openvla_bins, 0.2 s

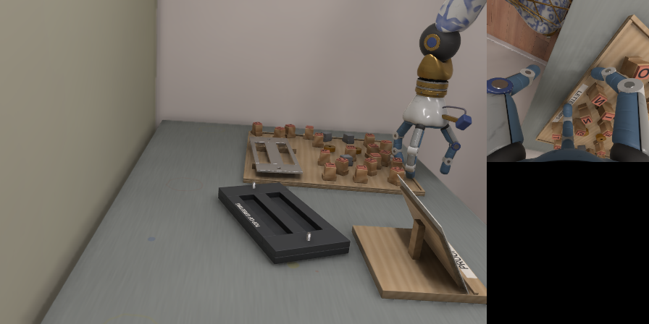R 360 8 1063, -6 95 31, -100 -7 1, 86, tips 0 -56 147, 42 25 147, -43 24 146. Base. Camera 347, 6 -94 -32

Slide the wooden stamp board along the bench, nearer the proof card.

135 129 126 128 128 128 151 128 128 128 128 127 128 128 127 128 128 128 128
